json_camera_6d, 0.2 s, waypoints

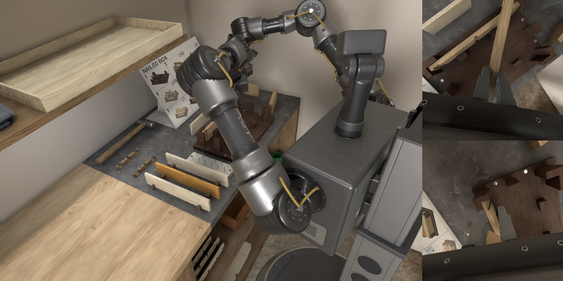R 120 -232 1306, 7 73 68, 76 40 -51, 19. L 84 -151 1167, 8 51 86, 98 -21 3, 12. Base. Camera 1589, -9 -78 -62
{"right": {"position": [0.120, -0.232, 1.306], "rotation": [0.644, -0.551, 0.531, 0.762, 0.403, -0.507], "gripper": 0.019}, "left": {"position": [0.084, -0.151, 1.167], "rotation": [-0.193, -0.834, 0.518, 0.978, -0.208, 0.031], "gripper": 0.012}, "base": [0.000, 0.000, 0.000]}

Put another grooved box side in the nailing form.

{"right": {"position": [0.120, -0.232, 1.306], "rotation": [0.645, -0.552, 0.529, 0.761, 0.404, -0.507], "gripper": 0.019}, "left": {"position": [0.092, -0.137, 1.156], "rotation": [-0.041, -0.858, 0.512, 0.991, -0.102, -0.091], "gripper": 0.000}, "base": [0.000, 0.000, 0.000]}
